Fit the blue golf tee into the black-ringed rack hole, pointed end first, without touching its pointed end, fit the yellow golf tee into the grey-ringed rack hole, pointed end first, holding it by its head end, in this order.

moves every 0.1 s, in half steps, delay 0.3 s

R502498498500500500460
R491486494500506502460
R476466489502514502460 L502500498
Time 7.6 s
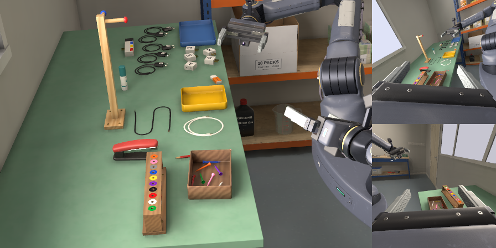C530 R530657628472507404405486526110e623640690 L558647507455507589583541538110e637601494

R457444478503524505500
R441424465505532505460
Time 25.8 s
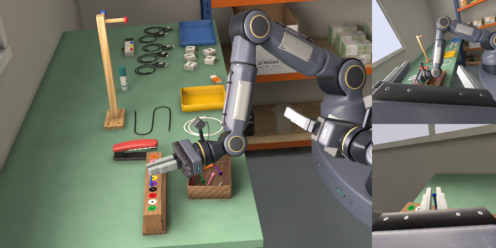C530 R464702541406508467467501594010e536633602 L558648507455507589583541538110e638601494

R502510500e497508495
R502510502
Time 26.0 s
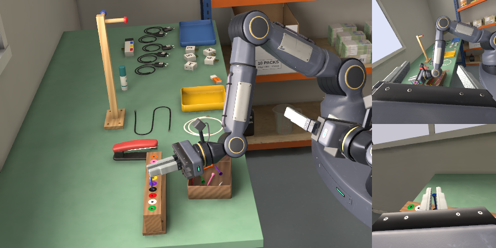C530 R464703541406508467467501594010e536634601 L558648507455507589583541538110e638602494

R502510502
R502508502
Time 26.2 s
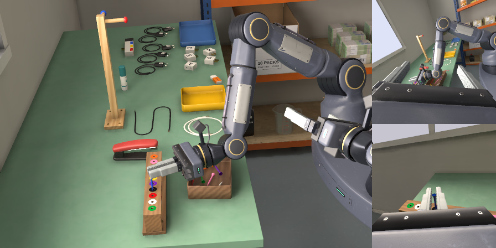C530 R464704541406508467467501594010e536634601 L558648507455507589583541538110e638602494

R502510502
R502510502
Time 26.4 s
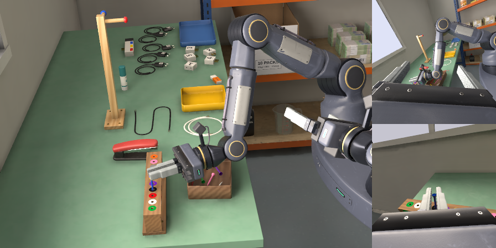C530 R464706541406508467467501594010e536636601 L558648507455507589583541538110e638602494

R502510502
R502508502
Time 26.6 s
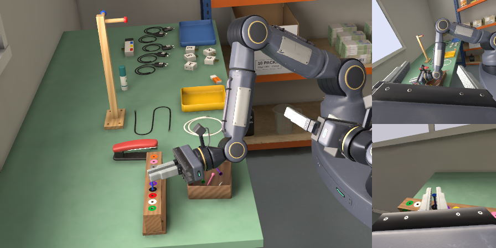C530 R464707541406508467467501594010e535636600 L558648507455507589583541538110e638602494

R502510502
R502510502
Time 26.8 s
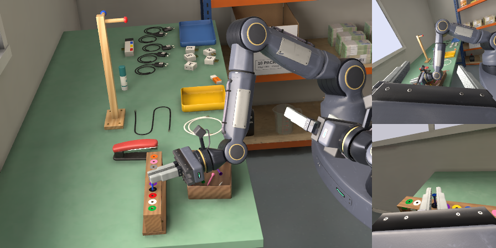C530 R464708541406508467467501594010e535637600 L558648507455507589583541538110e638602494

R502510502
R502510502500500498500
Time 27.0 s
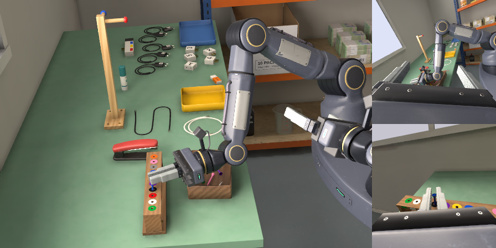C530 R464709541406508467467501594010e534638600 L558648507455507589583541538110e638602494

R500510502501500492500
R500510502504500487500
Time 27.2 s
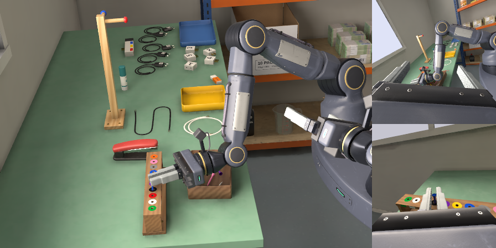C530 R464711541406508467467501594010e533640600 L558648507455507589583541538110e638602494

R500508502507500483500
R502510502505500483500
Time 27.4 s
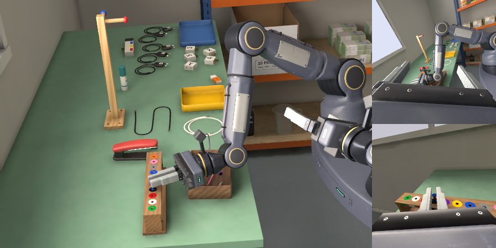C530 R464712541406509467467502594010e533640599 L558648507455507589583541538110e638602494

R502506502504500489500
R502502502
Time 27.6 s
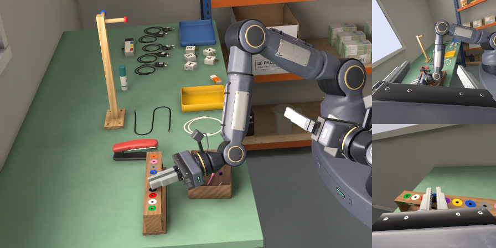C530 R464713541407517467467501594010e534638601 L558648507455507589583541538110e638602494

hold
hold
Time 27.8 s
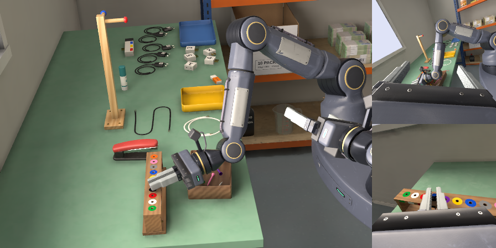C530 R464714541408521468467502594010e535637601 L558648507455507589583541538110e638602494

R502498502500500500508
hold
hold
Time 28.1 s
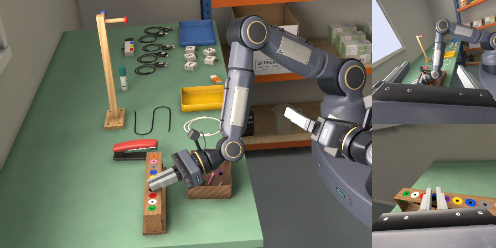C530 R464714541408522468467501594010e535637601 L558648507455507589583541538110e638602494

hold
hold
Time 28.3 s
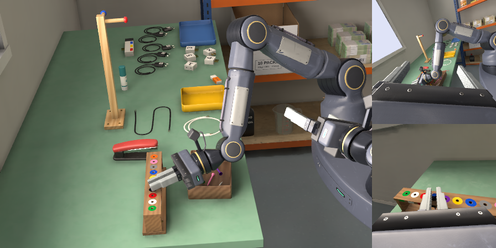C530 R464714541408522468467501594011e535637601 L558648507455507589583541538110e638602494

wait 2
R502482502498500500506
R506464503500502498500
R521454508504508491500e535450500
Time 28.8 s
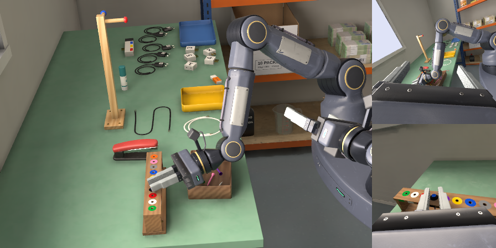C530 R464714541408522468467501594018e535637601 L558648507455507589583541538110e638602494

R538458513506516481500
R548468515507520475500
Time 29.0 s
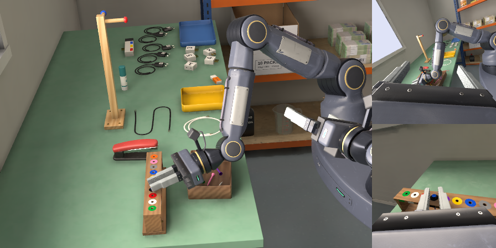C530 R464712541408522468467502595018e536634602 L558648507455507589583541538110e638602494

R552484516507522471500
R554494518506524469500
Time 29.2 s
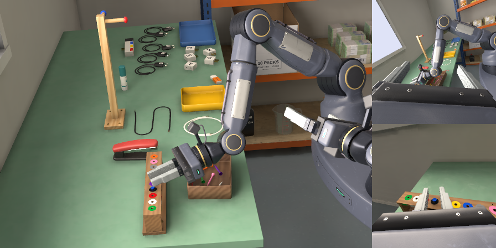C530 R467707542408527472471501596024e541627602 L558647507455507589583541538110e638601494

R552498518504524468500
R554502518504526468500
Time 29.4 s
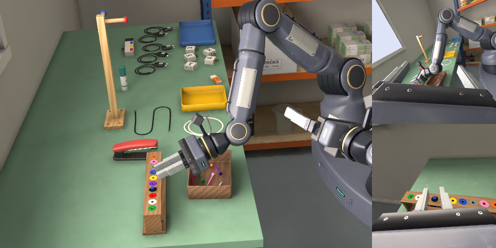C530 R470705543409534477476501597024e544624602 L558648507455507589583541538110e638601494

R552506518502524468500
R552508518500524467500
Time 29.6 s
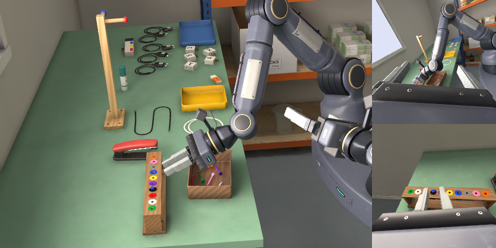C530 R476704545411544486485501599024e548620601 L558648507455507589583541538110e637601494

R554510518500524467500
R554510518498524469500
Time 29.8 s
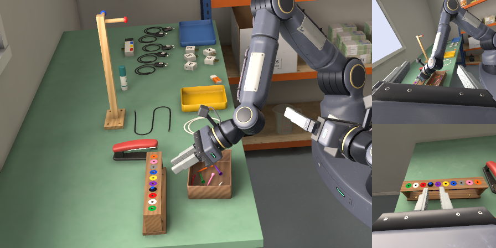C530 R482704546416554494494501600024e552617601 L558648507455507589583541538110e637601494

R552512516496524469500
R550516517496526469500
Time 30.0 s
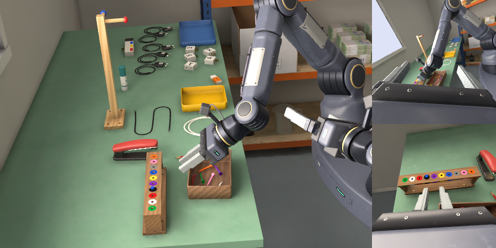C530 R487705548423564501502501600024e553616602 L558648507455507589583541538110e637601494

R547516519496524469500
R550518517492524468500
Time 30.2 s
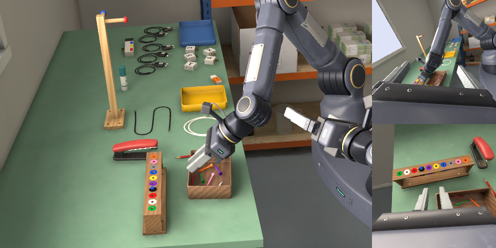C530 R492706550431572507511501599024e554615603 L558648507455507589583541538110e637601494

R548520517491524470500
R538522513493522474500
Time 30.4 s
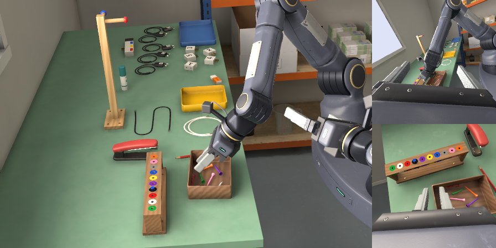C530 R497708551440579512520501598024e554615604 L558648507455507589583541538110e637601494

R525520509493516480500
R513512506
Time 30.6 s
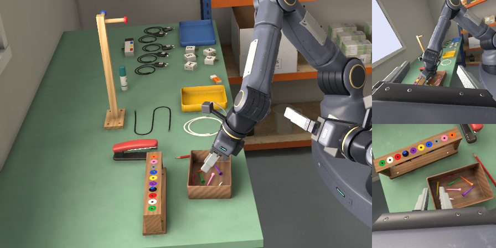C530 R503710553451586514529501596024e553615606 L558648507455507589583541538110e637601494

hold
R502500500498500500500
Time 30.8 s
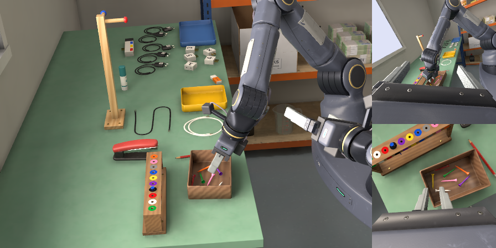C530 R507713554463592515538500593024e551616607 L558648507455507589583541538110e637601494

hold
R502498502
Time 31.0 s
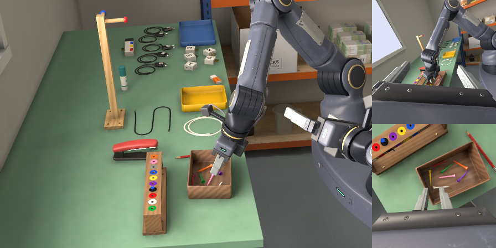C530 R508714555465593515540500592024e551617607 L558648507455507589583541538110e637601494

R501498504500500498495
R493500505497498493500
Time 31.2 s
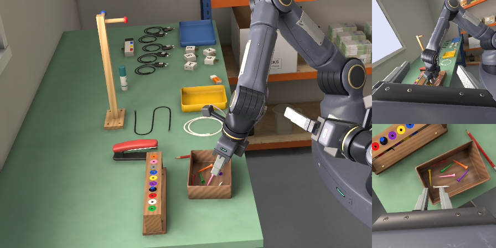C530 R508714554466593514540501592024e551617608 L558648507455507589583541538110e637601494

R480504507494496487500
R468510508490494476500
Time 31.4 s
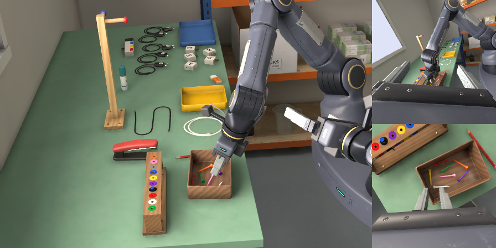C530 R508714554466593514540501592024e551617608 L558648507455507589583541538110e637601494

R459512511487492469500
R455514512486490467500
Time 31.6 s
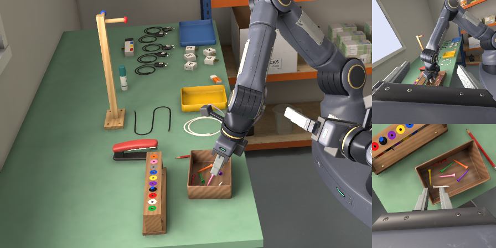C530 R508714555468594514540500592020e550617609 L558648507455507589583541538110e637601494

R457516510488490467500
R466526508491492474500
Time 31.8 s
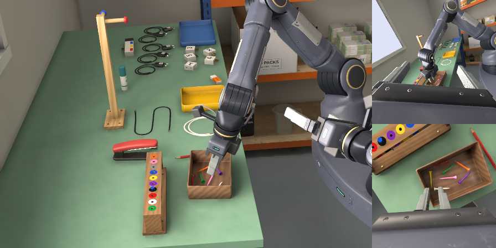C530 R505715555475596510538500593019e547619611 L558648507455507589583541538110e637601494

R477534506495494485500
R489540504497498493500
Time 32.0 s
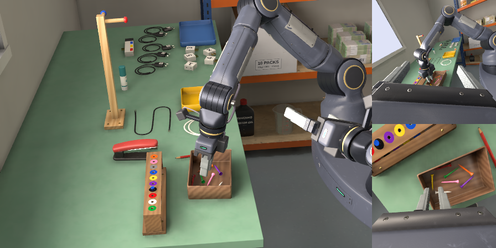C530 R500717556487599505534500594019e542624615 L558648507455507589583541538110e637601494

R497540504
R500534502
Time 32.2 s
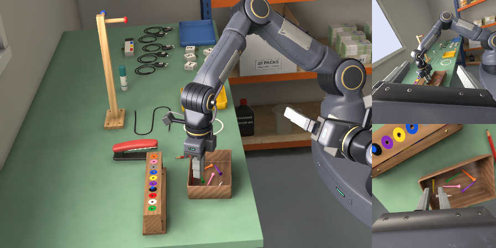C530 R495719557497600501532500595019e537630617 L558648507455507589583541538110e638601494

R502526502
R502514500
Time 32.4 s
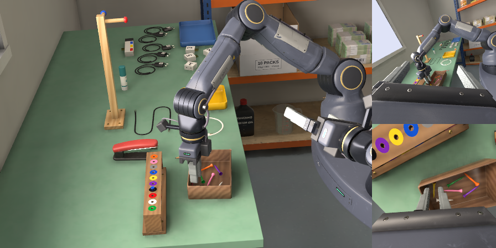C530 R494724557500600500530500595019e535633617 L558648507455507589583541538110e638601494

hold
hold
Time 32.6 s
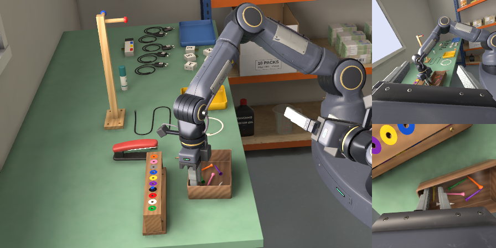C530 R494728558500600500531500595019e533635616 L558648507455507589583541538110e638601494

hold
R502500502
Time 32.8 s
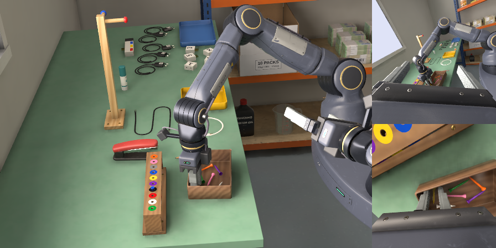C530 R494730557500600500531500595019e533636616 L558648507455507589583541538110e638601494

R502504502
R502508502
R502510502
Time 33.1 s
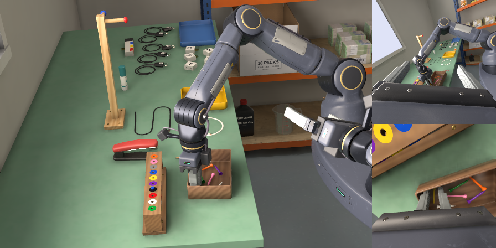C530 R494730557500600500531500595019e533636616 L558648507455507589583541538110e638601494

R502510502
R502508502
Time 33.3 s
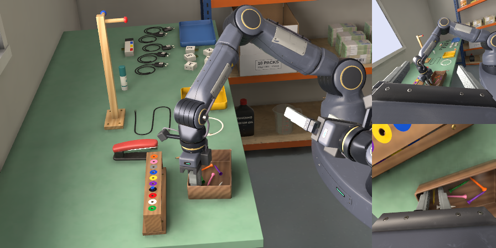C530 R494730558500600500531500595019e533636616 L558648507455507589583541538110e638601494

R502506502
R502504500
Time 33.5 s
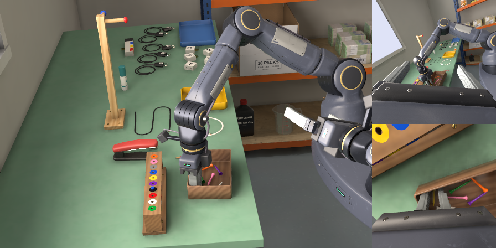C530 R494731558500600500531500595019e533636616 L558648507455507589583541538110e638601494

R502502500
hold
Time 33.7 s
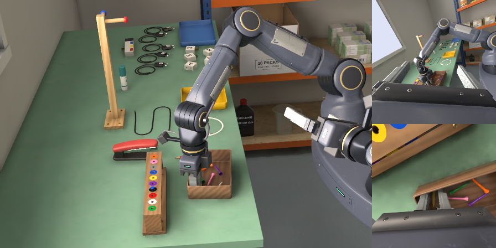C530 R494732558500600500531500595019e532637616 L558648507455507589583541538110e638601494

R502500502500500500489
hold
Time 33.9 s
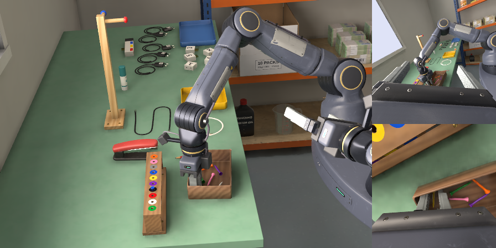C530 R494733558500600500531500595019e532637615 L558648507455507589583541538110e638601494

hold
hold
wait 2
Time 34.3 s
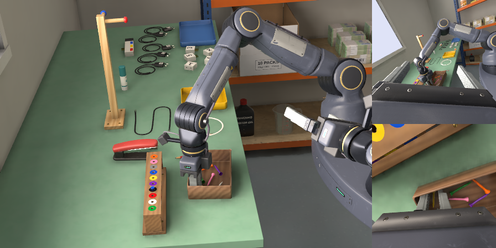C530 R494733558500600500531500595019e532637615 L558648507455507589583541538110e638601494

hold
hold
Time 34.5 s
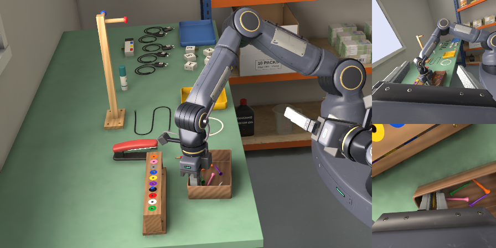C530 R494733558500600500531500595010e532637615 L558648507455507589583541538110e638601494

R502484500
R502468500
R502448500
R500438502500498502500
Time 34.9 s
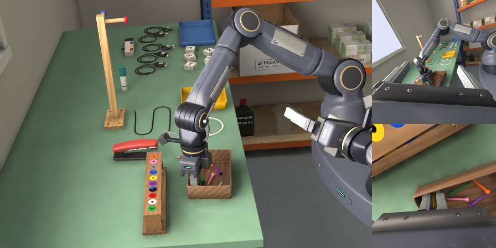C530 R494733558500600500531500595010e532637615 L558648507455507589583541538110e638601494

R496434501504496513500
R491442502510494524500
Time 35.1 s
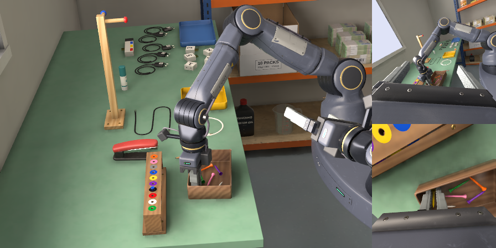C530 R494729558500600500531500595010e533636616 L558648507455507589583541538110e638601494

R487448504512492533500
R482454507514492535500
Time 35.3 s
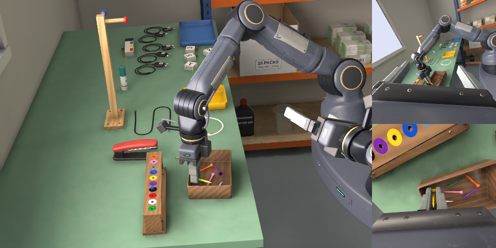C530 R493720558497600501529500596010e536631617 L558648507455507589583541538110e638601494

R478462508512492537500
R476466508512492537500
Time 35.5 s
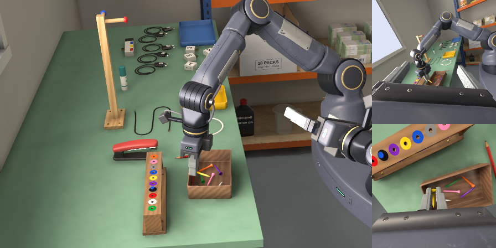C530 R492716558488599504528499596010e538629616 L558648507455507589583541538110e638601494

R474468509512492537500
R476470510510492534500
